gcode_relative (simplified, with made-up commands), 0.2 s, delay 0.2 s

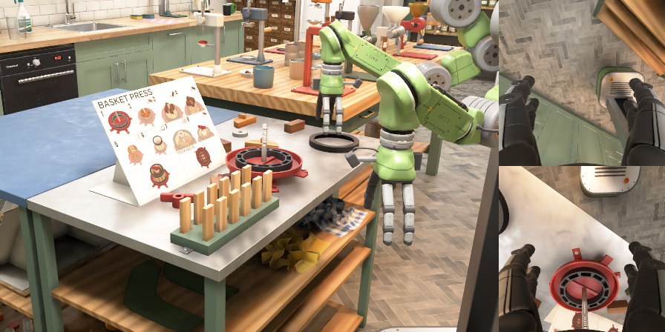R 402 -219 167, 0 0 -100, 0 100 0, 126, tips 18 -74 147, 18 74 147, -18 74 147, -18 -74 147. L 402 428 167, 0 0 -100, 0 -100 0, 126, tips 18 74 147, 18 -74 147, -18 -74 147, -18 74 147. Base. Camera 713 1365 630, -5 -93 -36, -100 4 2

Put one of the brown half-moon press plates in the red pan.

T1 G91 G1 X0.5 Y-0.4 Z-0.3
T2 G91 G1 X0.5 Y-0.4 Z0.0
M100 (base) -7.0 -51.1 4.1
